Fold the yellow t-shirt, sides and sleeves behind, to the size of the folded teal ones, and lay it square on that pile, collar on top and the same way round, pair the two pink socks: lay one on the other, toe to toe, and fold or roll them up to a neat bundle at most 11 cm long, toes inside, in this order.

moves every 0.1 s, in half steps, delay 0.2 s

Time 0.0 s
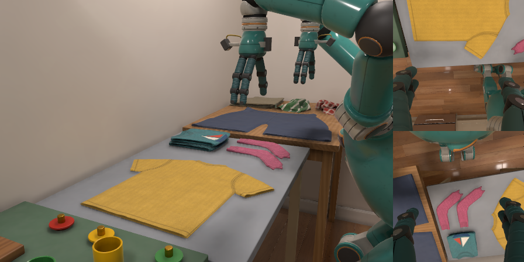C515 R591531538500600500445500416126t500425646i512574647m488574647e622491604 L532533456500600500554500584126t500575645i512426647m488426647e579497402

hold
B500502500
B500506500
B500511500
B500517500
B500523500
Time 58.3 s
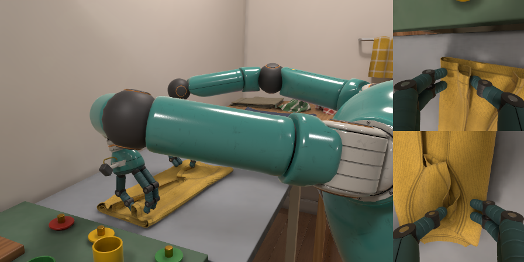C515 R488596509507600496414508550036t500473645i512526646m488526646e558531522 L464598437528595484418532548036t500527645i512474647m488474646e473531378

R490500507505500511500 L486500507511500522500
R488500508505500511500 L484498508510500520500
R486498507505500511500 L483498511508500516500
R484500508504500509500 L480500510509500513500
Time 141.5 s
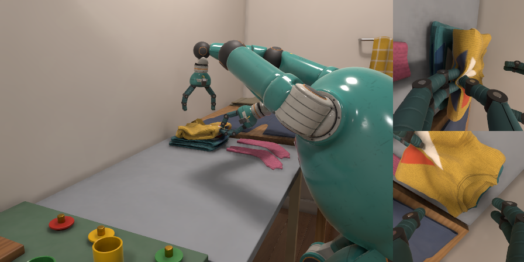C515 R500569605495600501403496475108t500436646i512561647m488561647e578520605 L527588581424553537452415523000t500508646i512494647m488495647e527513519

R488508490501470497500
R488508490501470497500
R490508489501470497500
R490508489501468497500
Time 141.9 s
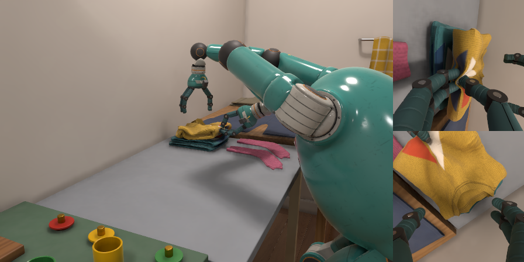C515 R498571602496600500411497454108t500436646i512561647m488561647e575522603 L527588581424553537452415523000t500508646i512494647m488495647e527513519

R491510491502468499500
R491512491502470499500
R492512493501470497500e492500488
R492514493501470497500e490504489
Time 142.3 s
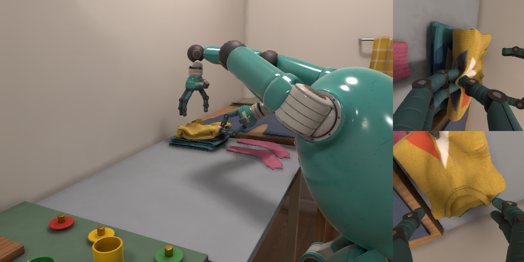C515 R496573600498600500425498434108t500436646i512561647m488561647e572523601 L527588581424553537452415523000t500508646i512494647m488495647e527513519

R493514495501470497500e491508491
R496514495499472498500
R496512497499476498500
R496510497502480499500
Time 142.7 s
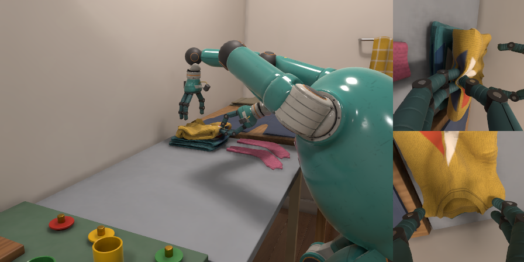C515 R494576599499600500441500419108t500436646i512561647m488561647e570525599 L527588581424553537452415523000t500508646i512494647m488495647e527513519

R497508499502486499500
R500504500500490500500
R500502500
hold
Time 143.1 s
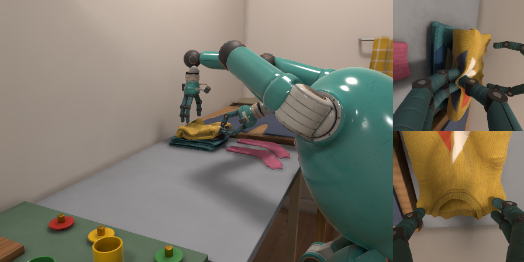C515 R494578598500600500454500411108t500436646i512561647m488561647e569526598 L527588581424553537452415523000t500508646i512494647m488495647e527513519

hold
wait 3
R500504500
R500508500
R500510500
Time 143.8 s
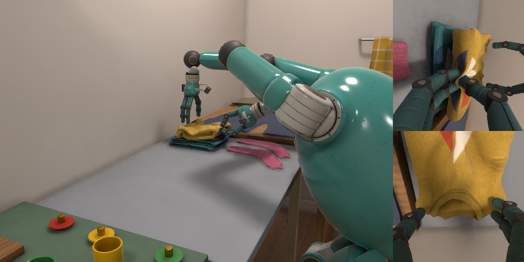C515 R494578598500600500456500410108t500436646i512561647m488561647e569526598 L527588581424553537452415523000t500508646i512494647m488495647e527513519

R500510500
R500512500
R500512500
R500512500
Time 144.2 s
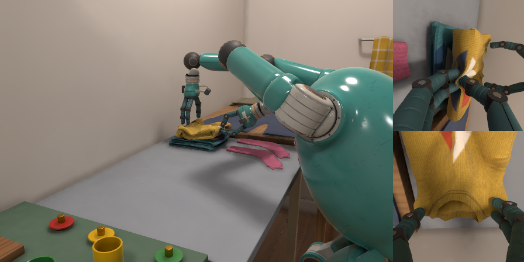C515 R494580598500600500456500410108t500436646i512561647m488561647e569527599 L527588581424553537452415523000t500508646i512494647m488495647e527513519

R500512500
R500512500
R500512500
R500512500
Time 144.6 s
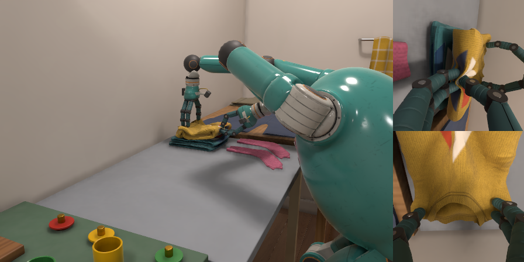C515 R494583598500600500456500410108t500436646i512561647m488561647e569529599 L527588581424553537452415523000t500508646i512494647m488495647e527513519

R500512500
R499512503
R499512503
R500512500
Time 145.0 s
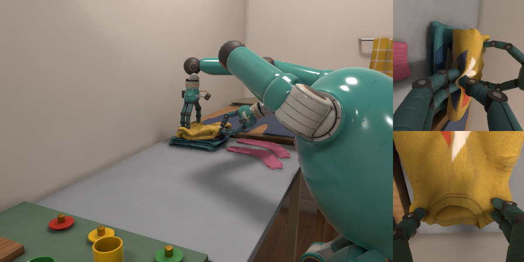C515 R494585598500600500456500410108t500436646i512561647m488561647e569530600 L527588581424553537452415523000t500508646i512494647m488495647e527513519

R499512498
R500512500
R500512500
R500512500
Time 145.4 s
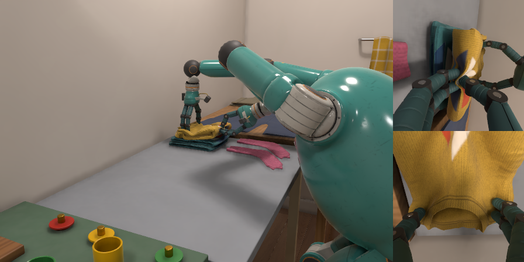C515 R493588598500600500456500410108t500436646i512561647m488562647e569531600 L527588581424553537452415523000t500508646i512494647m488495647e527513519

R500512500
R500512500
R500512500
R500512500
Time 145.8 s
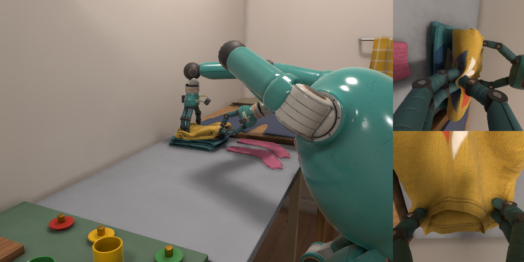C515 R493590598500600500456500410108t500436646i512561647m488562647e569533600 L527588581424553537452415523000t500508646i512494647m488495647e527513519

R500510500
R500508500t500501499
R500500500
Ri500501500
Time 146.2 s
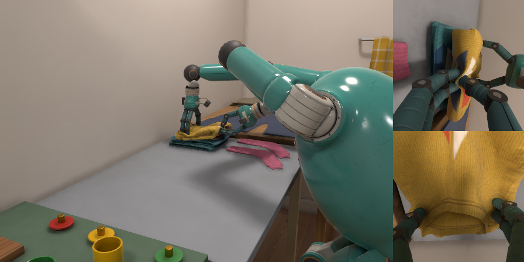C515 R493592598500600500456500410108t500436646i512562647m488562647e569534600 L527588581424553537452415523000t500508646i512494647m488495647e527513519

hold
hold
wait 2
L500502500501500502500
Rt500500501 L500504500502500504500
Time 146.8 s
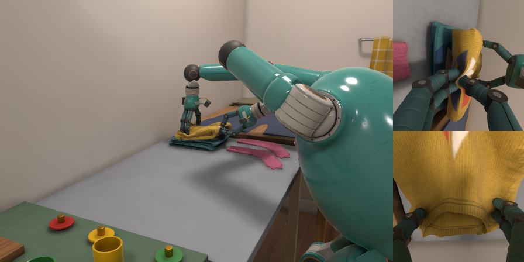C515 R493592598500600500456500410108t500437645i512562647m488562647e569534600 L527588581424553537452415523000t500508646i512494647m488495647e527513519

L500508500503500505500
L502508499503500505500
L502508499503500505500
L500508500503500505500
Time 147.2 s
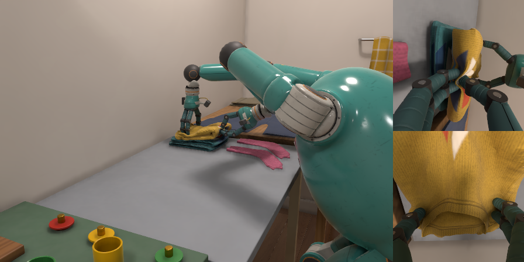C515 R493592598500600500456500410108t500437646i512562647m488562647e569534600 L527590581423551538454414522000t500508646i512494647m488495647e527514519

L500508500
L500506500500502504500
hold
hold
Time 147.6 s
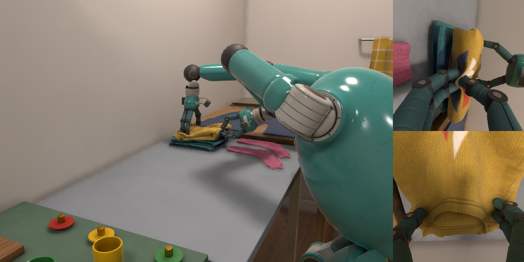C515 R493592598500600500456500410108t500437646i512562647m488562647e569534600 L527591581421548539457412521000t500508646i512494647m488495647e529515521

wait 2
Lt500471482i500521488m500523487
Ri500500499 L501500502t500487491i500507495m500507494
L501498502502498499500t500511498i500486499m500485499
Lt500523499i500478500m500476499
L502498499t500526500i500474500m500473500
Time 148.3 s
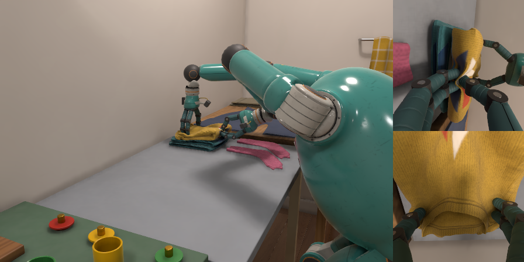C515 R493592598500600500456500410108t500437646i512562646m488562647e569534600 L527591581421547539458412521000t500508645i512493646m488494647e529516521

Ri500500501 Lt500518501i500482501m500482501
L500496500t500506500i500492500m500492500
Rt500500499 L500496500i500499500m500499500
L502496499
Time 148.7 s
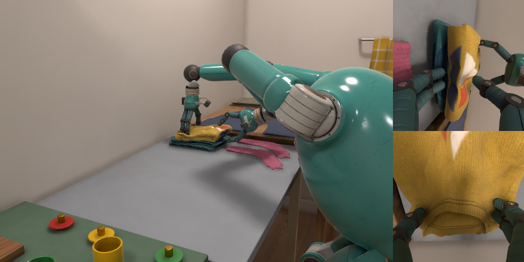C515 R493592598500600500456500410108t500437646i512562646m488562647e569534600 L527591581421547539458412520046t500532645i512469646m488469647e529516521

hold
L503496501
L502496499
L502496499
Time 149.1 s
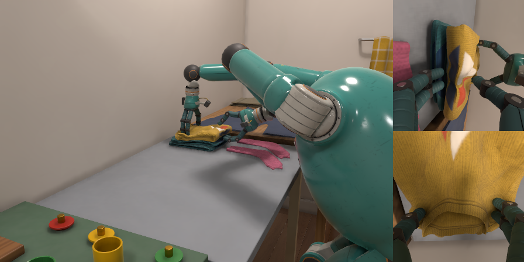C515 R493592598500600500456500410108t500437645i512562647m488562647e569534600 L527590581421547539458412520046t500532645i512469646m488469646e529515521

Rt500500501 L502496499
L502496499
Rt500501501
hold
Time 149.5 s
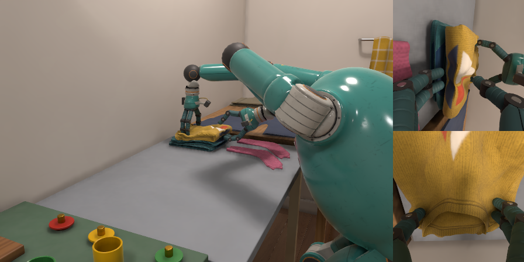C515 R493592598500600500456500410108t500437645i512562647m488562647e569534600 L528589581421547539458412520046t500532645i512469646m488469646e529515521

L500500500
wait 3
L504498498
L507498496
L511498495499500498500
L513496491
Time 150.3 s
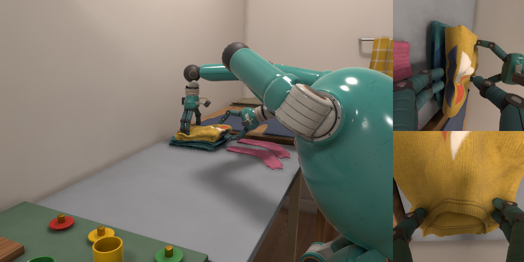C515 R493592598500600500456500410108t500437646i512562647m488562647e569534600 L528589580421547539458412520046t500532645i512469646m488469646e530514521

L516494488498500496500
L518494487496500493500
L517492489496500491500
L517490489494500492500
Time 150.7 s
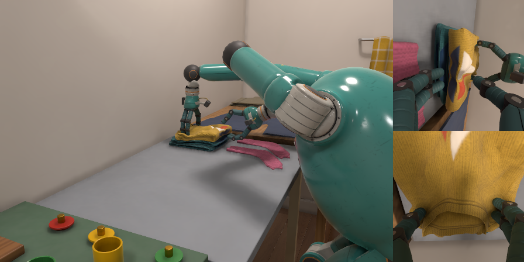C515 R493592598500600500456500410108t500437646i512562647m488562647e569534600 L531588578422549539456413521046t500532645i512469646m488469646e530513521

Rt500500499m500500499 L513490491494500492500
L513490489495500489500
L510490488494500487500
L505488484493500486500e484480481
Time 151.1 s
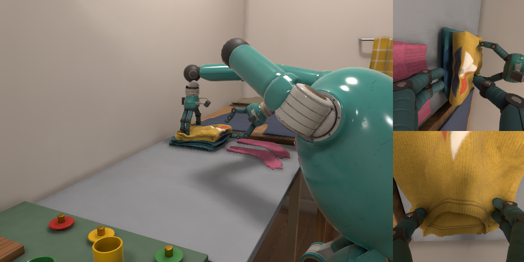C515 R493592598500600500456500410108t500437645i512562647m488562646e569534600 L535586576425556537450417525046t500532645i512469646m488469646e529511519

L501486479491500482500
Rm500500501 L498486472490500480500
Rt500500501 L492486466489500477500
L488486461488500475500
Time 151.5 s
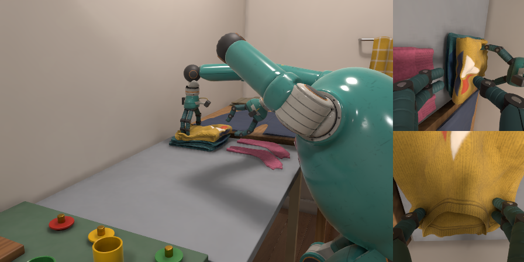C515 R493592598500600500456500410108t500437645i512562647m488562646e569534600 L536583572432566533441425529046t500532645i512469646m488469646e525507515

L483484457486500471500
L479482452485500469500
L475482450483498466500
Rm500499500 L474484446483498466500
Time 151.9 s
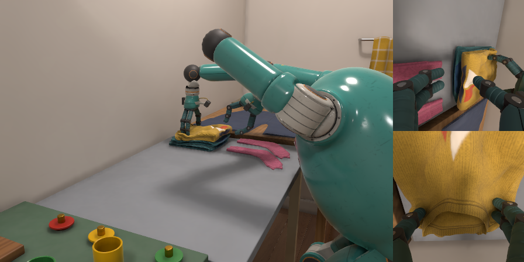C515 R493592598500600500456500410108t500437646i512562647m488562647e569534600 L534580563447580527428440536046t500532645i512469646m488469646e513505505

L473484451484500468500
L476486456486500471500
L481488467489500477500e472504452
L487492478492500484500
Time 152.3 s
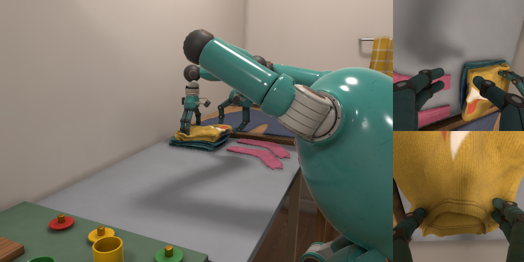C515 R493592598500600500456500410108t500437646i512562647m488562647e569534600 L529576552467593516417464542046t500532645i512469646m488469646e500506490

L492496488
hold
L500500500
hold
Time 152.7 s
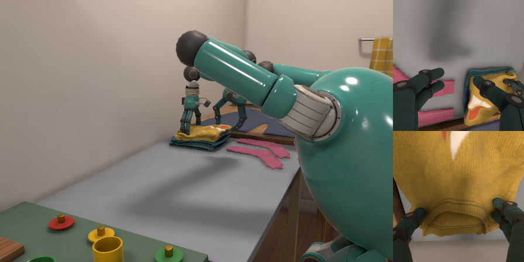C515 R493592598500600500456500410108t500437646i512562647m488562647e569534600 L526575548477596512414474543046t500532645i512469646m488469646e496507482

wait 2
R499500498 L500500500499500498500
R499498498
R498496501m500500501
Rt500501500
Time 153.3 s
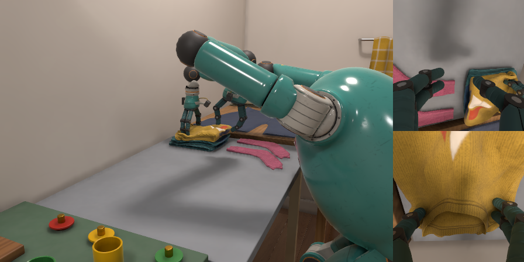C515 R493592598500600500456500410108t500437646i512562647m488562647e569534600 L526575548477597511414474543046t500532645i512469646m488469646e496507482

R496498502m500501500
R495498503t500500499
R491498504t500499500
R489498505
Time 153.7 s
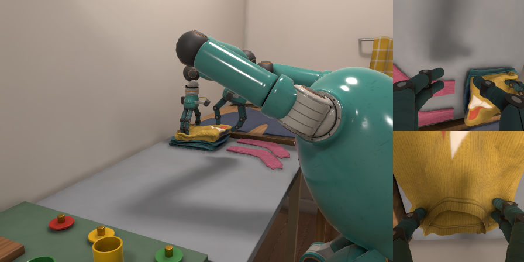C515 R493591598500600500456500410108t500437646i512562647m488562647e568534600 L526575548477597511413474543046t500532645i512469646m488469646e496507482

R489498505
R489498505m500499500
R489500505t500501500
R491500504
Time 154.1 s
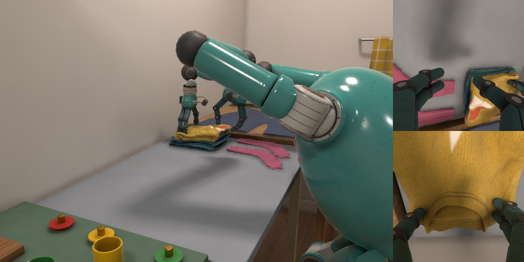C515 R491591599500600500456500410109t500436646i512562647m488563647e566534597 L526575548477597511413474543046t500532645i512469646m488469646e496507482

R493498504
R496492502
R498488501
R498480501502502499500
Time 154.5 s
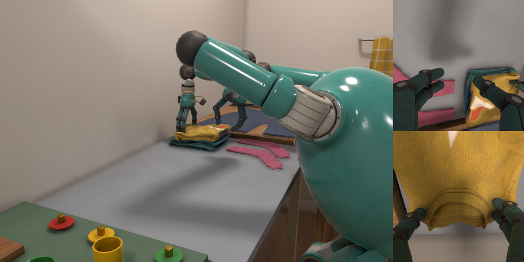C515 R489591600500600500456500410108t500437646i512562647m488562647e564535595 L526575548477597511413474543046t500532645i512469646m488469646e496507482

R498474501
R500468500500500500500
R500466500
R505466497
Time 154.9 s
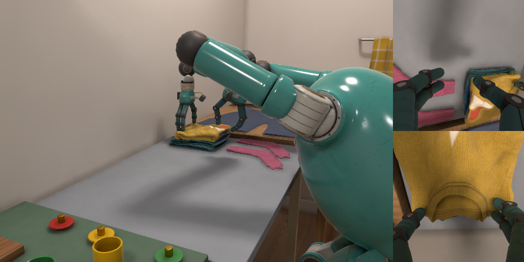C515 R489586600500600500455501411108t500437646i512562647m488562647e563533593 L526575548477597511413474543046t500532645i512469646m488469646e496507482

R514466493
R526464489
R533464486
R535468485e530472530
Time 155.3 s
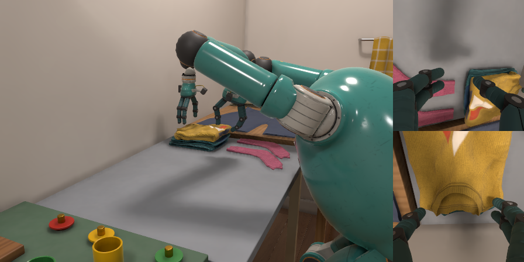C515 R491578599500600500455500411108t500437646i512562647m488562647e565529594 L526575548477597511413474543046t500532645i512469646m488469646e496507482

R533472486
R525478488497500499500
R518484491
hold
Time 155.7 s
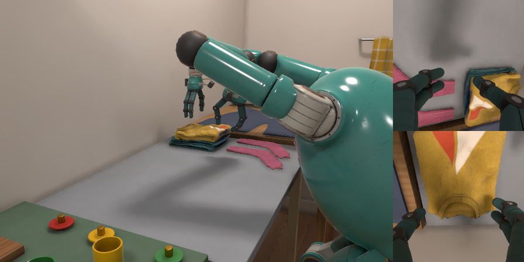C515 R498572596500600501455501410108t500437646i512562647m488562647e572524601 L526575548477597511413474543046t500532645i512469646m488469646e496507482

R502498499
hold
hold
B497498501
B488492502
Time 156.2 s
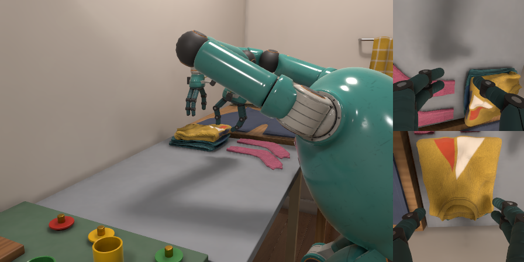C515 R499570596500600500455500410108t500437646i512562647m488562647e573523602 L526575548477597511413474543046t500532645i512469646m488469646e496507482

B475484505
B463476507
B455470508
B452468509
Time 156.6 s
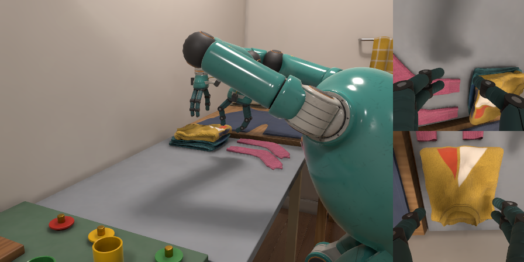C515 R506571594501600500456500410108t500437646i512562647m488562647e578523601 L533575547477597511413475542046t500532645i512469646m488469646e502507481

B454470509
B461475508
B471481506
B483489503
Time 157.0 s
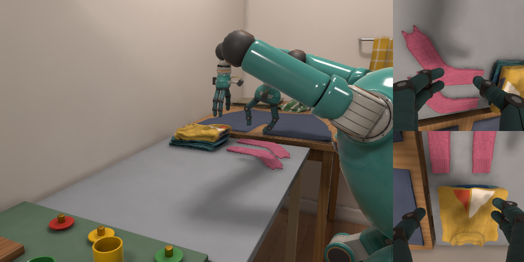C515 R528570591500600500459500409108t500437646i512562647m488562647e599523600 L557575544476597511412474540046t500532645i512469646m488469646e525507477

hold
hold
hold
hold
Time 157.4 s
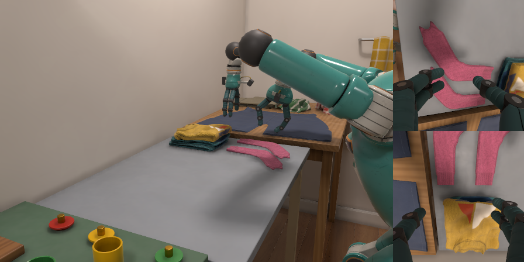C515 R534570590500600500459500409108t500437646i512562647m488562647e608523599 L564575543476597510412474539046t500532645i512469646m488469646e536507476

hold
hold
hold
R503500501t500503500i500497500m500497500 L501500502500504500500t500497500i500503500m500503500
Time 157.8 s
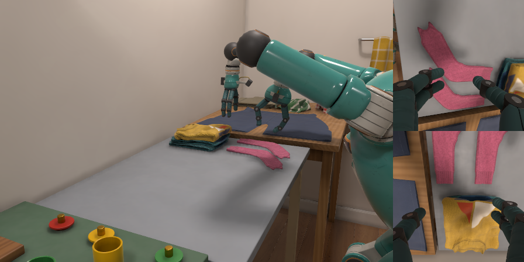C515 R534570590500600500459500409108t500437646i512562647m488562647e607523599 L563575543477597510412474539046t500532645i512469646m488469646e535507476

R509500500t500511500i500489500m500489500 L506502504499506498500t500496500i500505500m500505500
R514502502t500511500i500489500m500488500 L510502506496510497500t500496500
R517504503500502500500t500509500i500489500m500488500 L511504508496514497500t500496500i500505500m500505500
R521504503t500505500i500489500m500488500 L512504512496520497500t500498500i500502500m500502500
